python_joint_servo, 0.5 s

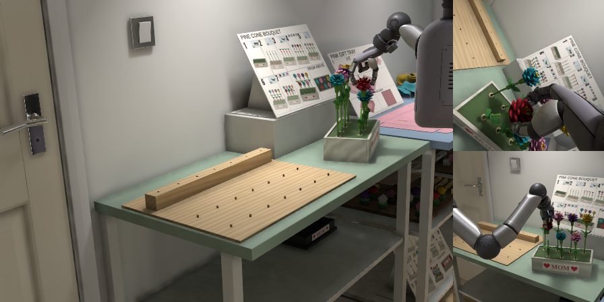R joints 139 130 78 106 -107 -85 -21, 280 -554 1002, 1 -11 -99, 99 -12 2, 40, tips 13 13 105, 20 67 105, 5 64 105, -8 37 47. Torso joints 779. Base. Camera 123 1290 1311, 30 -91 -27, -95 -30 -5
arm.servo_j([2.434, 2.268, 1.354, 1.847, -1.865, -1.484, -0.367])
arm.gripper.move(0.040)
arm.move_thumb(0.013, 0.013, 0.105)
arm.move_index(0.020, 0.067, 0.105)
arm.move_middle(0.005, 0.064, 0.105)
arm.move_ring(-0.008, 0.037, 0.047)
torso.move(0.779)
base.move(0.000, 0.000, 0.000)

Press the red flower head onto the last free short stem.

arm.servo_j([2.434, 2.285, 1.307, 1.843, -1.886, -1.435, -0.375])
arm.gripper.move(0.025)
arm.move_thumb(0.016, 0.043, 0.096)
arm.move_index(0.018, 0.050, 0.103)
arm.move_middle(0.005, 0.049, 0.101)
arm.move_ring(-0.008, 0.036, 0.048)
